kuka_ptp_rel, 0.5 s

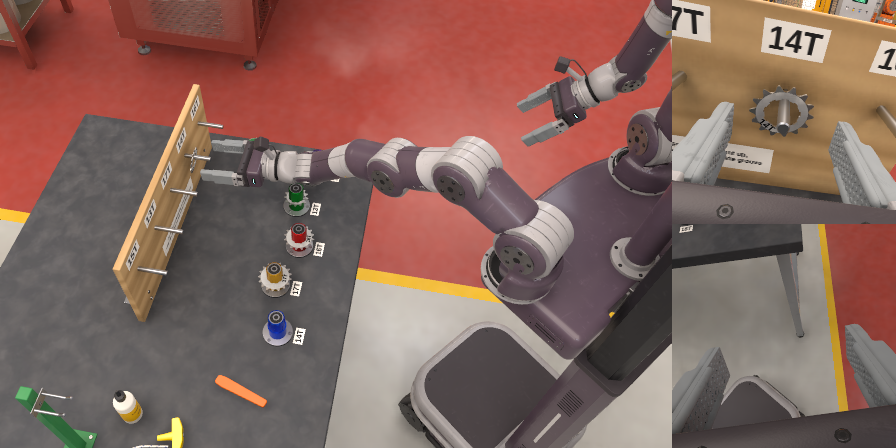R joints 27 -7 37 143 99 44 12, 312 -143 215, 48 52 -70, 72 -69 -2, 94. L joints 11 66 46 23 41 -48 152, 713 430 136, 76 65 -9, 65 -76 -1, 78. Torso joints 784. Base. Camera -171 842 1252, 43 -38 -82, -64 -77 3

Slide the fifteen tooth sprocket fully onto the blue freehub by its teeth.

R: PTP_REL {A1 -0.08, A2 0.05, A3 -0.02, A4 -0.06, A5 0.03, A6 -0.03, A7 0.07}
L: PTP_REL {A1 -7.60, A2 -15.15, A3 1.54, A4 15.37, A5 27.39, A6 5.25, A7 -11.31}
L: GRIP(80.7)
